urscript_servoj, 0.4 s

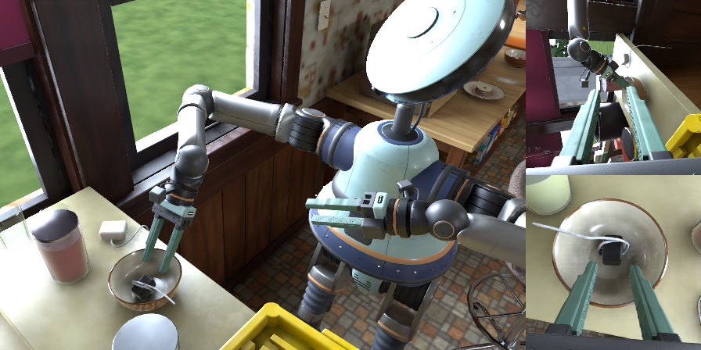R joints 108 63 -100 112 -106 65 47, 536 -269 64, 60 8 -79, 12 -99 -1, 40. L joints 124 57 -98 136 -72 20 -71, 337 -13 230, 26 -91 -31, -23 25 -94, 32. Torso joints 370. Camera 877 298 792, -61 -50 -61, -65 76 3
servoj([1.8870, 1.1032, -1.7517, 1.9536, -1.8566, 1.1305, 0.8201]) # right
rq_move(128) # right
servoj([2.1698, 1.0014, -1.7170, 2.3665, -1.2553, 0.3446, -1.2460]) # left
rq_move(151) # left
set_torso([0.370])

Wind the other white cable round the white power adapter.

servoj([1.9562, 1.2713, -1.7210, 2.1578, -2.0586, 1.3839, 1.1930]) # right
rq_move(63) # right
servoj([2.1903, 0.9779, -1.7801, 2.3338, -0.9380, 0.3609, -0.7927]) # left
